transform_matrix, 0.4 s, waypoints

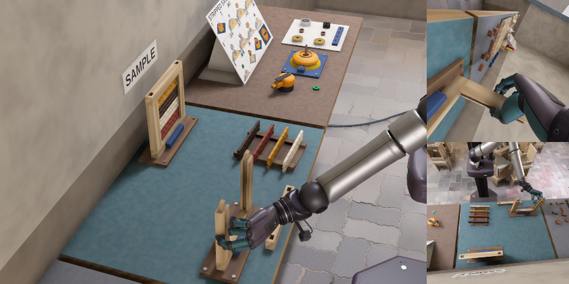R 556 532 978, 96 6 -27, -6 100 1, 27, tips 15 25 124, 24 67 125, 6 67 125, -10 40 63, -20 38 55. Base. Camera 221 1467 1999, 29 -75 -60, -94 -34 -2
matrix: -0.268 -0.056 0.962 0.556 -0.004 0.998 0.057 0.532 -0.964 0.011 -0.267 0.978; gripper: 0.027; thumb: 0.015 0.025 0.124; index: 0.024 0.067 0.125; middle: 0.006 0.067 0.125; ring: -0.010 0.040 0.063; little: -0.020 0.038 0.055
base: 0.000 0.000 0.000

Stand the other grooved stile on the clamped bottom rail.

matrix: -0.269 -0.055 0.962 0.556 -0.005 0.998 0.056 0.533 -0.963 0.010 -0.269 0.978; gripper: 0.029; thumb: 0.015 0.023 0.124; index: 0.024 0.069 0.125; middle: 0.006 0.070 0.125
